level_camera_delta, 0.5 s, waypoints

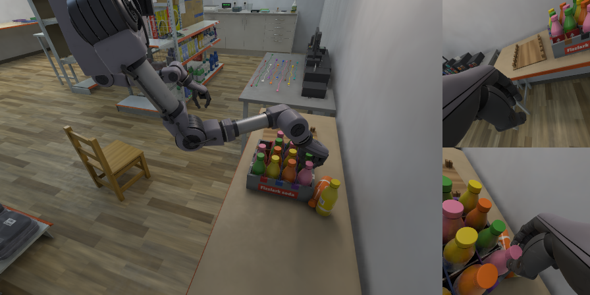R 312 546 579, 1 100 -2, 98 -1 19, 21, tips 15 30 124, 22 66 125, 5 66 125, -12 42 56, -28 40 51. L -113 531 1034, 7 99 -10, -98 5 -17, 20, tips 15 -29 124, 22 -64 125, 5 -65 125, -11 -41 66, -27 -38 60. Base. Camera 1496, -1 62 78, 100 2 0

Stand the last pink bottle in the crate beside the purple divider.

R500505499500500499485t502516495i500491497m500492497r500500500l500500500 L501500500500500500501t500500500i500499500m500500500r500500500l500500500 B500500500
